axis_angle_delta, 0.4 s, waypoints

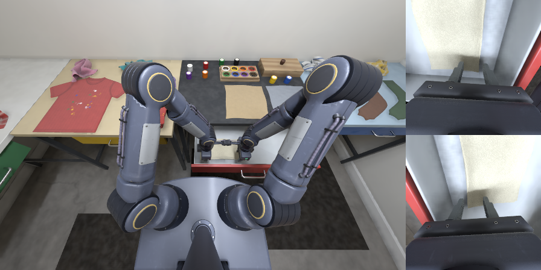R 318 -196 712, 0 0 -100, 100 -1 0, 45. L 319 -9 712, 0 0 -100, -100 1 0, 45. Base. Head 0 60. Camera 40 13 1426, 50 -1 -87, 0 -100 1

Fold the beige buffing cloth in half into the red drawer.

right position: -0.2 0.0 3.2; rotation: -0.88 0.42 0.20 0.1; gripper: 5.5
left position: -0.1 0.0 3.2; rotation: -0.99 0.09 -0.10 0.2; gripper: 5.5
base: 0.0 0.0 0.0
